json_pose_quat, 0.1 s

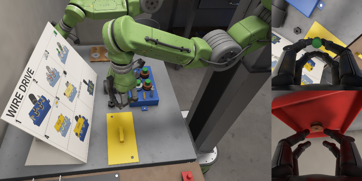R 776 -182 59, 63 -12 -76, 19 98 0, 33, tips 18 -24 146, 18 24 146, -18 24 147, -18 -24 146. L 464 237 126, 0 0 -100, -56 83 0, 13, tips 19 14 145, 18 -14 145, -18 -5 144, -18 5 144. Base. Camera 498 650 635, -13 -66 -74, -99 13 6
{"right": {"position": [0.776, -0.182, 0.059], "rotation": [0.342, 0.088, 0.935, -0.034], "gripper": 0.033, "thumb": [0.018, -0.024, 0.146], "index": [0.018, 0.024, 0.146], "middle": [-0.018, 0.024, 0.147], "ring": [-0.018, -0.024, 0.146]}, "left": {"position": [0.464, 0.237, 0.126], "rotation": [0.000, -0.295, 0.955, -0.002], "gripper": 0.013, "thumb": [0.019, 0.014, 0.145], "index": [0.018, -0.014, 0.145], "middle": [-0.018, -0.005, 0.144], "ring": [-0.018, 0.005, 0.144]}, "base": [0.000, 0.000, 0.000]}

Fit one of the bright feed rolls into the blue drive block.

{"right": {"position": [0.738, -0.177, 0.080], "rotation": [0.299, 0.079, 0.950, -0.034], "gripper": 0.034, "thumb": [0.018, -0.025, 0.146], "index": [0.018, 0.025, 0.147], "middle": [-0.018, 0.025, 0.147], "ring": [-0.018, -0.025, 0.147]}, "left": {"position": [0.463, 0.237, 0.126], "gripper": 0.000, "thumb": [0.019, -0.014, 0.129], "index": [0.018, 0.027, 0.118], "middle": [-0.018, 0.031, 0.116], "ring": [-0.018, -0.031, 0.116]}}
